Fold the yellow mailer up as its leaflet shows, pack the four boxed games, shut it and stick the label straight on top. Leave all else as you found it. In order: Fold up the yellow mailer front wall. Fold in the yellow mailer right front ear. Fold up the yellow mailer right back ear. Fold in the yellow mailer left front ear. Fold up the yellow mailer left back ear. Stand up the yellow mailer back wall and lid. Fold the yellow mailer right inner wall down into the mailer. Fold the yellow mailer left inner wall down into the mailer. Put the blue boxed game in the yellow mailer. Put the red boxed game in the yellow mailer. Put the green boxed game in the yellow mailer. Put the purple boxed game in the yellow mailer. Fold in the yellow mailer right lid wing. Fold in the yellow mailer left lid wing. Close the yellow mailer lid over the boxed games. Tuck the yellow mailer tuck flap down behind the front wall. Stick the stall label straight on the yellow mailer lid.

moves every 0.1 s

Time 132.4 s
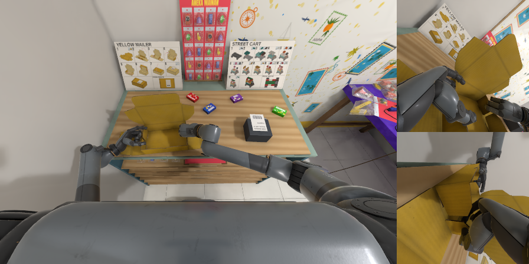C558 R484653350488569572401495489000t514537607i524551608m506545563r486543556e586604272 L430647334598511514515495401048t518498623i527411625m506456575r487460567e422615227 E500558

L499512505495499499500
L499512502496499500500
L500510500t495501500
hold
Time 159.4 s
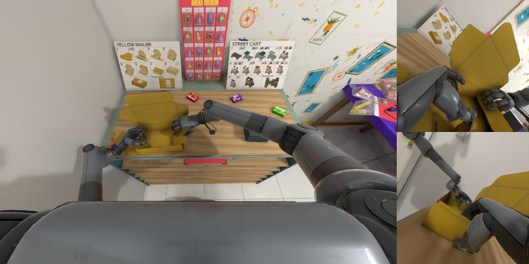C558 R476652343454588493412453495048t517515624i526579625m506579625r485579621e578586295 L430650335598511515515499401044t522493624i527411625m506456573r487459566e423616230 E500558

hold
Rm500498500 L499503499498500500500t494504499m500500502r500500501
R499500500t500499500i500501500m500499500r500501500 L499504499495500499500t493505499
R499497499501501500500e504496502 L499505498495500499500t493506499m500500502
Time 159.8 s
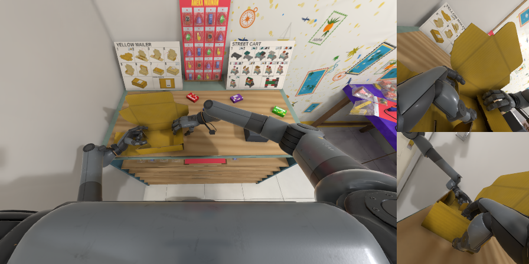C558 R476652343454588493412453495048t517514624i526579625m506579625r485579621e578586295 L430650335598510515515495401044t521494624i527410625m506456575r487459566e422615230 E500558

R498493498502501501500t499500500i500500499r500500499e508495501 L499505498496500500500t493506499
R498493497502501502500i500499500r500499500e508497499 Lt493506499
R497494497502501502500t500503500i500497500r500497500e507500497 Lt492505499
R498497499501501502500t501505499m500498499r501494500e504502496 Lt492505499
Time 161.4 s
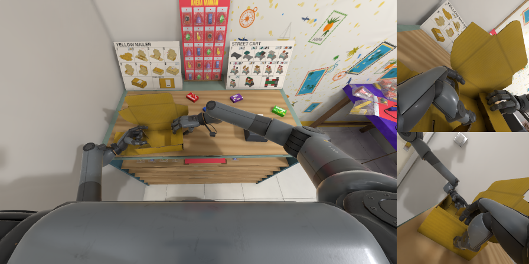C558 R475648342447585497415447496038t517518624i526573625m506574624r485572621e582587293 L430650336598511515516492402048t517497624i528410625m506456574r487459566e422615229 E500558

Lt491504498m500500501
Rt500506499 Lm500501501
Rt499505500i500499500
Rt499504500i500500499 Lt491505499
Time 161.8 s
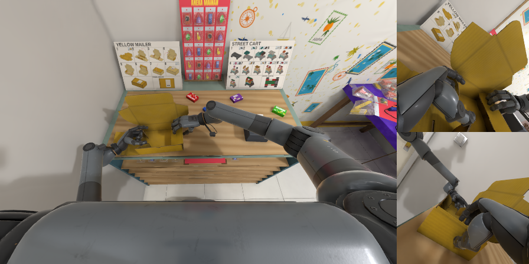C558 R475648342447585497415447496038t517519624i526573625m506574624r485572621e582587293 L430650336598511515516492402047t517496623i528410625m506456575r487459566e422615229 E500558

Rt499503500i500501500m500500499 Lt491506499
Rt499502499m500501500 Lt491505499
hold
L497507497m500500499
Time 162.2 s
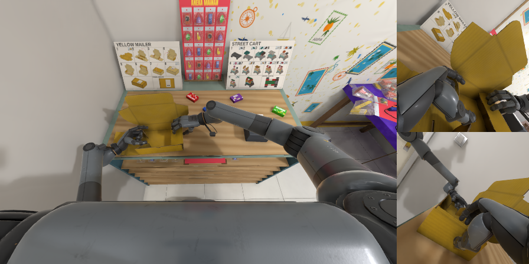C558 R475647342447585497415447496040t516518623i526574625m506575624r485572621e582587293 L430650336598511515516492402048t517497624i528410625m506456575r487459566e422615229 E500558

Rt500503500m500499500 Li500500501
Rt500504500i500499500
Lt491505498
Li500502500
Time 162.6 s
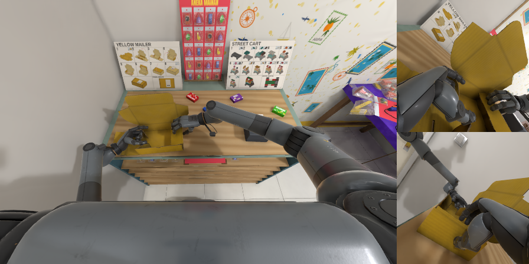C558 R475647342447585497415447496039t516518624i526574625m506574624r485572621e582587293 L430650336598511515516492402048t517497624i528409626m506456574r487459566e422615229 E500558

Rt500503500
Rt500502500
Ri500501500
hold
Rt501502500
hold
Rt501501500 Li500501499
hold
Lt492505497
Rt500502500
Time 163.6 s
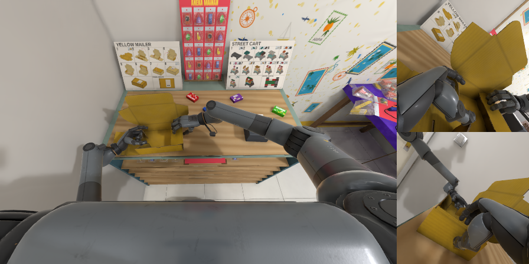C558 R475647342447585497415447496040t517518624i526575625m506574624r485572621e582587293 L430650336598511515516492402046t517496623i527411624m506456574r487459566e422615229 E500558

Lt492505498
R497501500 Lt492503498
R496501500 Li500499500
R495501501500500499500t500501500 Lm500500501
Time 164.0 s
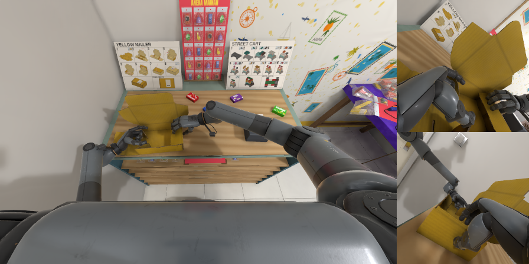C558 R475647342447585497415447496040t516518624i526575625m506574624r485572621e581587294 L430650336598511515516492402046t517496622i527411624m506456574r487459566e421615229 E500558

R495502501500500498500t500501500 Lt492504499i500499501
R496503501500500493500t500501500
R496504501500500488500i500499500m500501500
R496505501500500485500t501507499i500496499m500499500r500499500 Lm500499500
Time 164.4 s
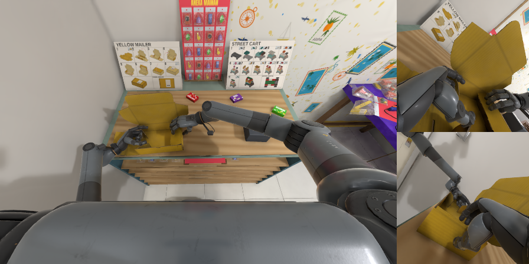C558 R474648342456590498410456495041t516517624i526575625m506574624r485572621e580582297 L430650336598511515515492402047t517496622i528409625m506457575r487459566e421615229 E500558

R496506501501500484500t501508499e489467522 Lt492505498i500502500
R498506502501501484500i500496500m500498500
R498506502501501485500m500498500r500498500
R499507502501500486500t500504500i500497500m500498500
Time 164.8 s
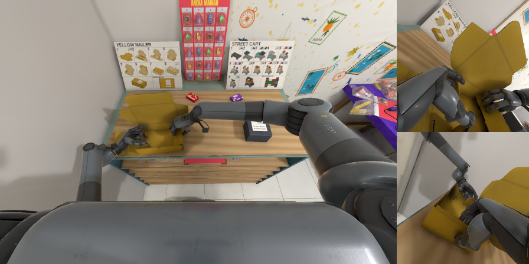C558 R474650342475597499403475495033t517522623i526571624m506573624r485571621e575569306 L430650336598511515516492402047t517497622i528410625m506456575r487459566e421615229 E500558

R499506502501500488500t500504500i500497500m500498500r500497499
R499504502500500492500t500505499i500496499m500497499 L498507497t492505499
Rt500506499i500496499m500497500r500498500 Li500501500
Rt500507499i500496499m500497500
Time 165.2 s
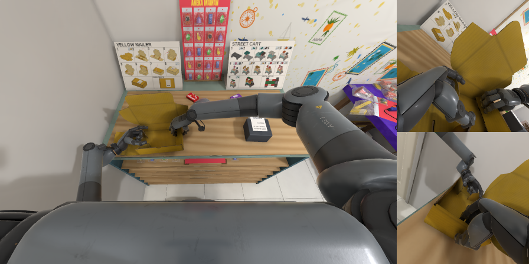C558 R474652342489599499401489495027t517526623i525568624m506570624r485569620e570563309 L430650336598511515516492402048t517497622i528410625m506456575r487459566e422615229 E500558

Rt500507499m500497500r500498500 Lt492505498i500502500
Rt500508498i500495499m500496499r500497499 Lm500501500
Rt500509498i500494499m500496499r500497499
Rt500510498i500494499m500496499 Lt492505498i500501500
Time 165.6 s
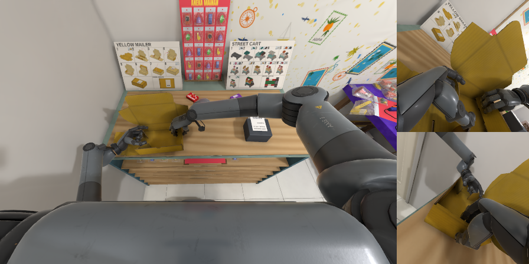C558 R474652342489599499401489495023t517527623i525566624m506568624r486567620e570563309 L430650336598511515516492402048t517497621i527411625m506456575r487459566e422615229 E500558

R499501501500500497500t500512497i500494499m500496499
R500502501501500494500t501513497i500493499m500496499r500498500 Lt491506498
R501503502501500494500t501514496i500492498m500495498
R501504502500500495500i499491498m500494499r500497500
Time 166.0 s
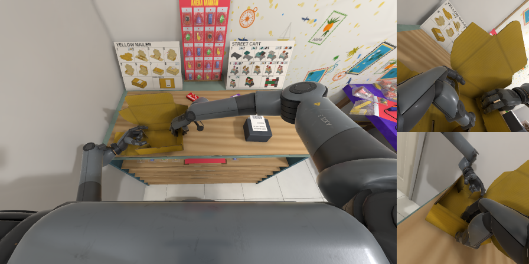C558 R475653342495600500400495494019t517530623i525565624m506567624r486567620e568561310 L430650336598511515516492402048t517498621i527411625m506457575r487459566e422615229 E500558

R502504502t500514496i499490497m500494498r500496499 Lt491506498m500499499
R503504502500501498500t500515496m500494498 Lt491507498i500500501
R503504502500501498500t501516496i499490497m500494498r500496499
R503504502500500498500 Lt491508498
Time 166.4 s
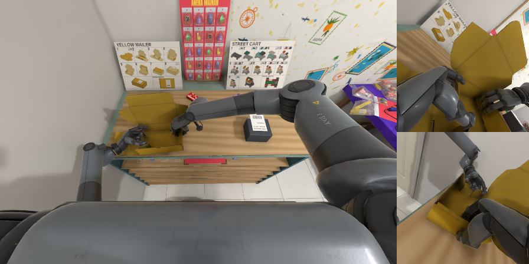C558 R475653342498600500400498495016t517532622i525564624m506566624r486566620e567560310 L430650336598511515516492402049t517498621i528409625m506456574r487459566e422615229 E500558

R503504502t501516495i499488496m500492497 Li500501500m500500501
Rt501517494i499487496m500491497r500495499
Lt491509497
Rt501518494i499486496m500491497
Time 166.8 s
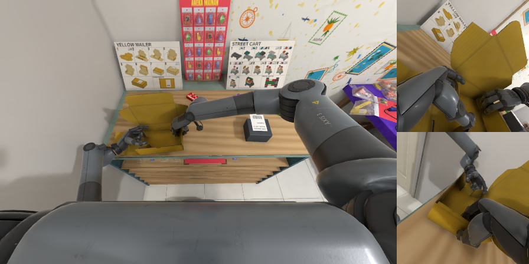C558 R476653342499600500400499494014t517534622i525564624m506565624r486565621e567560310 L430650336598511515516492402050t517499621i528409625m506456575r487459566e422615229 E500558

Ri499485495m500490496r500494499 Li500502499
R502503502500501499500t501519493i499485495
Rt502520492i499484494m500490496r500494498
R502503502500500499500
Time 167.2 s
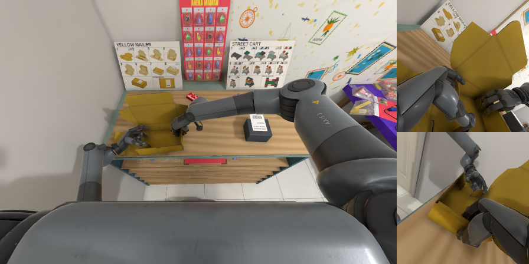C558 R476653342500600500400500495012t517535622i525563624m506565624r486565621e567559310 L431650336598511515516492402050t517499621i527411624m506456575r487459566e422615229 E500558

Rt502521492i499483494m500489496r500493498
Rt502522492 Li500500501
hold
Rt502524490i499481493m500488495r500493498 Li500500501
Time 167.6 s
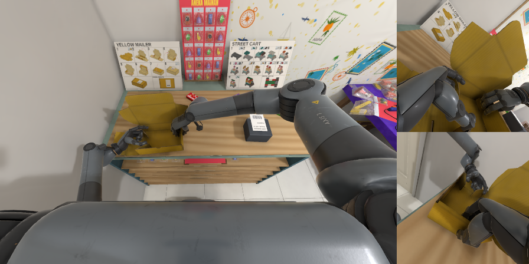C558 R476654342500600500400500494011t517535622i525563624m506564624r486564621e567560310 L430650336598511515516492402050t517500621i527410625m506456575r487459566e422615229 E500558

R502503502499501502500
R502503502499501507500t502525489m500487494
R503502501498500513500 Li500501500
R503502501498500516500
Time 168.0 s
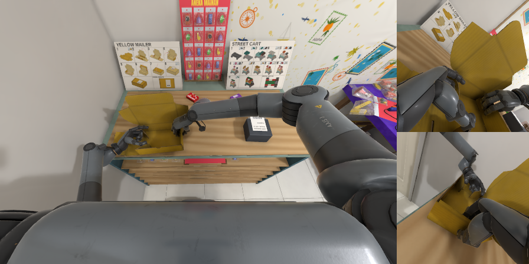C558 R476653342490599498401490494010t516536621i525562624m506564624r486564621e572565308 L430650336598511515516492402051t517500621i528410625m506456575r487459566e422615229 E500558

R503502501498500517500
R502501500498500517500t503523491i499481492r500491497
R502501500497500517500
R502500500497501517500e508530480 Lt490508498
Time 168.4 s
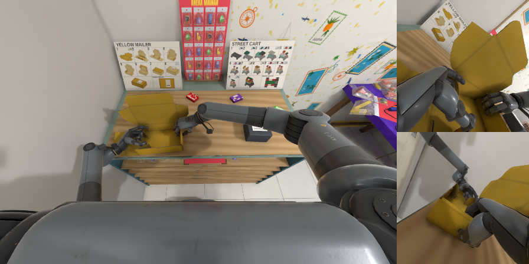C558 R477653342467594495406466495009t516538621i525563625m506564624r486565621e578579300 L430650336598511515516492402051t517501621i528410625m506456575r487459566e422615229 E500558

R501500501499501513500
R499500502501501501500
R497500502501501490500
R496500502502501486500t503520492r500490496 Lt491505497
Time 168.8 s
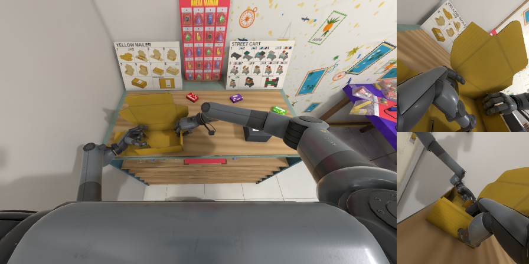C558 R477653342464593495407464495008t516538621i525562625m506564624r486565621e579579300 L430650336598511515516492402053t516502621i528410625m506456575r487459566e421615229 E500558

R496501503502501484500
R496501503502501484500e483464521 Lt490506497m500501500
R497502503503501484500e480465519
R497503504503501484500 Li500502500
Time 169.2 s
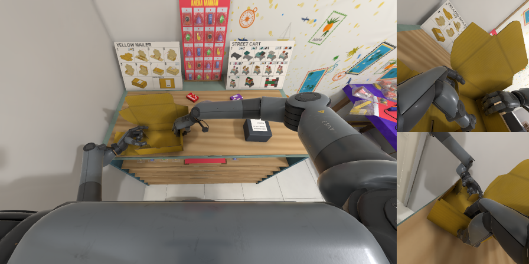C558 R476653342487599498401487494008t516536621i525560624m506562623r486562620e572565308 L430650336598511515516492402052t517502621i528410625m506457575r487459566e422615229 E500558

R498503504502501486500
R499503505501501491500 Lm500499500
Rt503524490i499485494r500495498
hold
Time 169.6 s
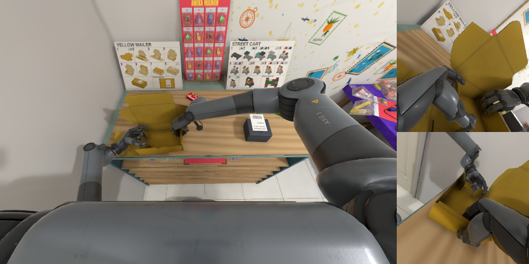C558 R476654342500600499400500494007t516536622i525559623m506560623r486561620e566559311 L430650336598511515516491402052t517502621i527411625m506456575r487459566e422615229 E500558

hold
hold
R502503503500501506500 Li500501500
R503503503499500513500
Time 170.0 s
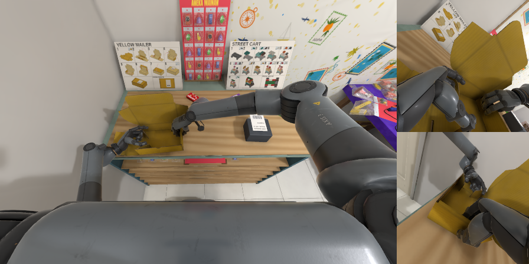C558 R476653342493600499400493494007t516536622i525559623m506560623r486561620e568560310 L431650336598511515516491402052t517502621i527411625m506456575r487459566e422615229 E500558

R504502502498500516500
R504502502498501516500 Li500500499
R503502501498501516500
R503501501498500517500t503521491i499484493r500493498 Lt490505498
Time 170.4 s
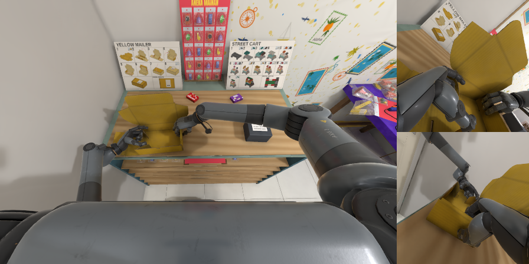C558 R477653342470595496405470495006t516538621i525560624m506562624r486563621e577574303 L430650336598511515516491402053t517502621i527411624m506456575r487459566e422615229 E500558

R502501501498500517500 Lt489506498i500499501
R501500501498501514500 Lt489505498
R499500501499501503500t503519493m500488494r500491497e501503498 Lt489506498i500499501
R497499502501500492500e497481513 Lt489505497
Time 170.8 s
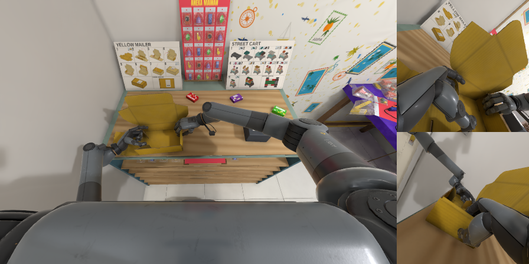C558 R477653342461592494408460496006t516538621i525561624m506562624r486563621e579582297 L430650336598511515516491402055t516504621i528409625m506456575r487459566e421615229 E500558

R496499502502500486500 Lm500501501
R496500502502501484500
R497501502502501484500 Li500501500m500501500
R497502503503501484500 Lm500500499
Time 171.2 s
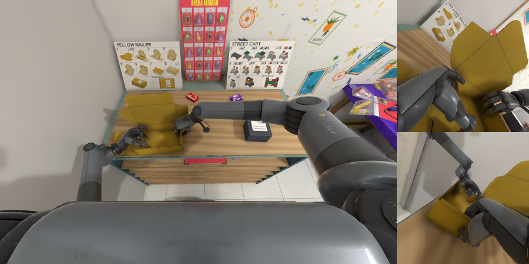C558 R476653342483598497402483494006t516537621i525559623m506560623r486561620e575569306 L430650336598511515516491402054t516503621i528409625m506457576r487459566e422615229 E500558

R498502503503501484500e476466517 Lt489504498i500502500
R498502504502501485500 Lt489505498
R499503504501501490500t503523491i499484494m500489495 Lt489504498
Lt489505497
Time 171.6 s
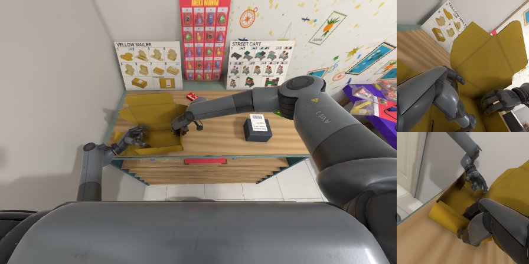C558 R476654342500600500400500494005t516536622i524557623m506559622r486560620e566558311 L431650336598511515516491402052t517502621i528410625m506457575r487459566e422615229 E500558

Rt504525490
R502503503
Rm500488495r500494498 L497505498t494500499i500503496
L497491497t499489496i500509489
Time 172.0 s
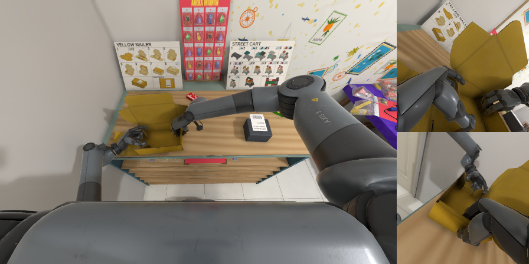C558 R476653342500600500400500494005t516536622i524557623m506559623r486560620e566558311 L430649336598511515516491402049t515500621i527413623m506457575r487459566e422615229 E500558

L498473497t500481487i499511485
L505456499505503502500t503484488i499510489
Rt504526489r500495498 L512451498509506504500t502489491i499508494
L520467497516511508500t501499497i500503498
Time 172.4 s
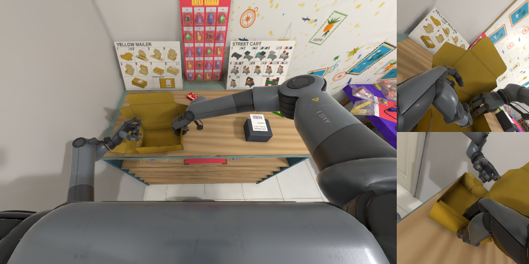C558 R476653343500600500400500494005t516536622i524557623m506558623r486559620e566557311 L433632334598515510510501400024t517482608i526426609m506457575r487459566e420614224 E500558

L527485497522514511500t501497499i500503499
L530496497524516512500t501493498i500506498m500500499r500500499
L531498496525516513500t500498500i500501500m500499500r500501500
L531498496525516513500t500497499i500504499m500500499
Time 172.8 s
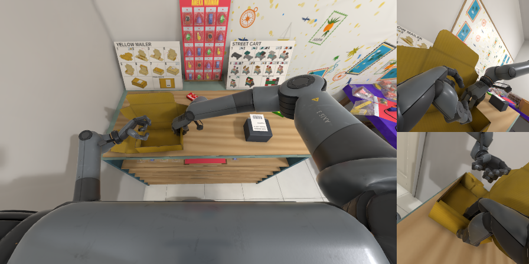C558 R476653342500600500400500495005t516536622i524557623m506558623r486558620e566557311 L446630332594533496483536408019t518478607i526430608m506456574r487460566e422615228 E500558

L531498496524516513500t499502501i500497501m500500501r500500501
L530498496524515513500i500498501
L531498495524515513500t500502501
L532498495524516513500
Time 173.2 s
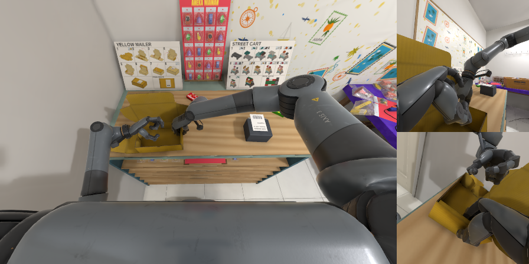C558 R476653342500600500400500495005t516536622i524557623m506558623r486558620e566557311 L460630330584554491455559433021t517479608i526428609m506456575r487460567e423616234 E500558

L531498495524516513500
L531498495524515513500
L531498494524515513500
L531498494524516513500
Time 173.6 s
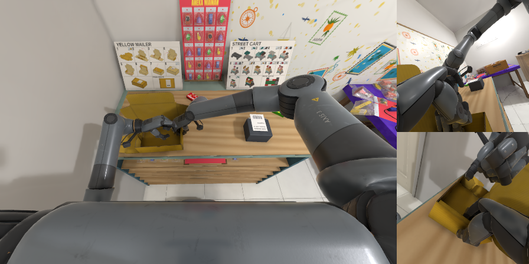C558 R476653342500600500400500495005t516536622i524557623m506558623r486558620e566557311 L472629328571570495433565466021t517480608i526428609m506456575r487460567e423616238 E500558

L531498494524515513500
L531499494524515513500
L529502494522514512500
L520514496516510509500
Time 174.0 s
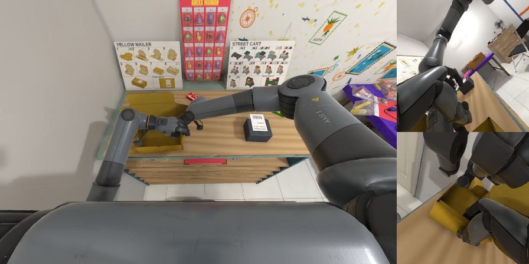C558 R476653342500600500400500495005t516536622i524557623m506558623r486558620e566557311 L486630325555583510416554508021t517480608i526428609m506456575r487460567e423615241 E500558

L511524498509506505500
L504518499
L501506500
Rm500489494r499496499 L500501500500500500500
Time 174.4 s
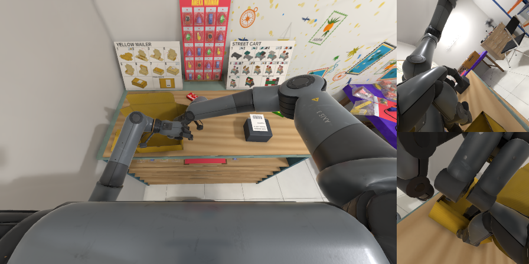C558 R476653342500600500400500495005t516536622i524557623m506558623r486558620e566557311 L487636325553584512415551514021t517480608i526428609m506456575r487460567e423616241 E500558

hold
Rt503523491i499488495m500490495r499497499 L500502501
Rt503518494i500491497m500492496r499497499 L499509502500502500500
Rt502514495i500493497m500493496r499498499 L500517503500503500500
Rt502512496i500494498m500494496r499498499 L500518503500502500500
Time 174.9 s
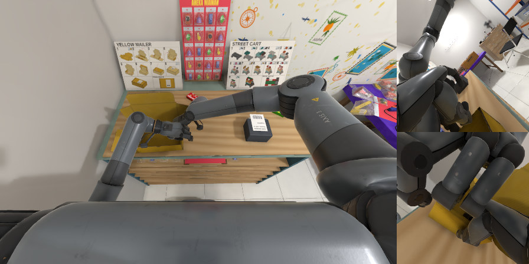C558 R476653343500600500400500495005t516536623i524557623m506558623r486558620e566557311 L487639325553584511415551516021t517480608i526428609m506456575r487460567e423615243 E500558

Rt501510497i500495498m500495497 L500515501500501500500
Rt501509498i500496499m500496498r500499500 L500509500
Rt501509498i500497499m500497499
Rt501509498 Lt501505502
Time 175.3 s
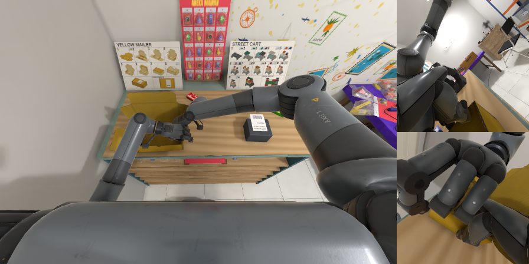C558 R477654343500600500400500495007t516534623i524557623m506558622r486559620e566557311 L487643326553584511415551517017t516476606i526428609m506456575r487460567e423616244 E500558

Rt501508498m500498499 Lt501506502
Ri500498500
Rt501507498 L500507500t501507503
L500509501
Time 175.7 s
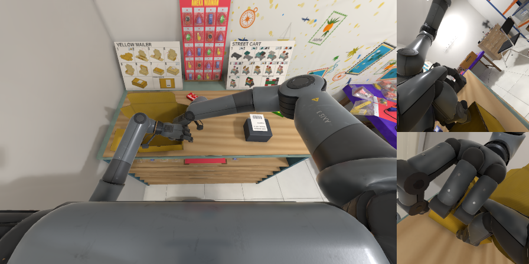C558 R476653343500600500400500495007t516534623i524558624m506559623r486559620e566557311 L487643326552585511415550518018t517477606i526428609m506456575r487460567e423615244 E500558

L501511501t502507503
L501512500t502509504
L501513500
Rt501507498i500497499m500497500r500501500 L500515500t502511505
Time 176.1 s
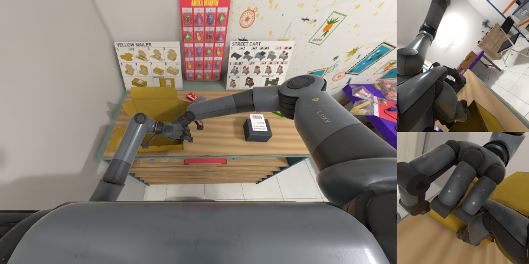C558 R477654343500600500400500495006t516535623i524557624m506558622r486558620e566558311 L487644326552585512415550518017t517475606i526428609m506456575r487460567e423615244 E500558

L500516500t502512505
L500516500t502514505
Rm500498499 L500516500t503516505
Ri500498499 Lt503518505
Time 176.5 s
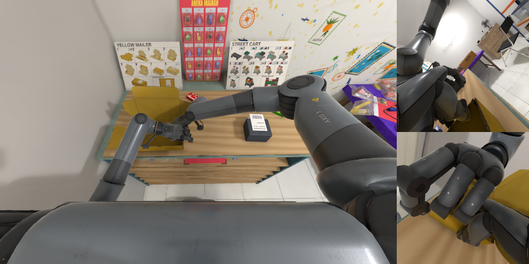C558 R477654343500600500400500495006t516534623i524557624m506557623r486559620e566558312 L487644327552585512415549518015t516474606i526428609m506456575r487460567e423616244 E500558

Lt503519505
Lt503520504
Lt504520503
Lt504520502
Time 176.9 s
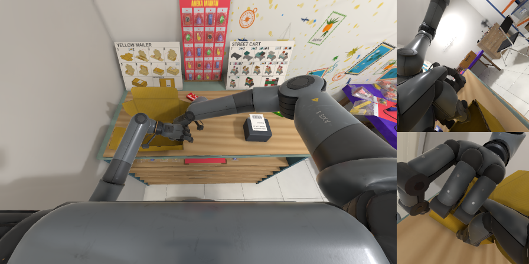C558 R477654343500600500400500495006t516535623i524557624m506557623r486559620e566558312 L487644327551585512415549518017t516476608i526428609m506456575r487460567e423615245 E500558

Lt505520501
Lt505518500
Lt505515500
Rt503514496i500493498m500495498 L501511501t505513499
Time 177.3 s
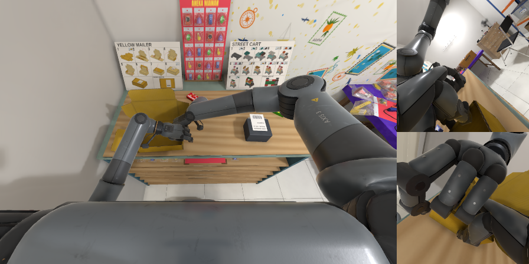C558 R477654343500600500400500495006t515535623i524557624m506558623r486559620e566558312 L487643327551585512414548518020t517479609i526428609m506456575r487460567e423615245 E500558

Rt505526490i499487495m500492496r500498500 L501497501t505511498
Rt505530486i499484493m500490495r500497499 L495481502497499497500
Rt505530486i499483492m500489494 L484466504497497498500t502505498
R506502500r500496499 L470467506497495500500t497503502i501492503
